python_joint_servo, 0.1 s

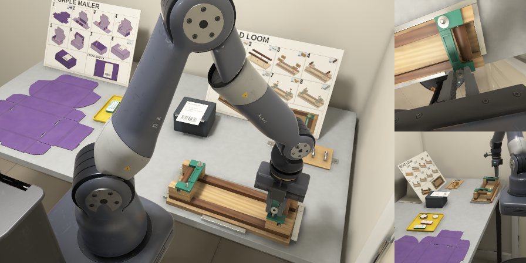R joints 57 34 105 0 42 -57, 266 -316 100, 0 1 -100, -1 -100 -1, 17. Torso joints 539. Base. Camera -317 -341 789, 72 28 -64, 38 -92 2
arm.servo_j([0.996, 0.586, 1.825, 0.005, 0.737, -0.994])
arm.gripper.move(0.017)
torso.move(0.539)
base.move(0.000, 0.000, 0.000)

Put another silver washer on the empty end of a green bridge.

arm.servo_j([0.995, 0.600, 1.828, 0.004, 0.720, -0.993])
arm.gripper.move(0.000)
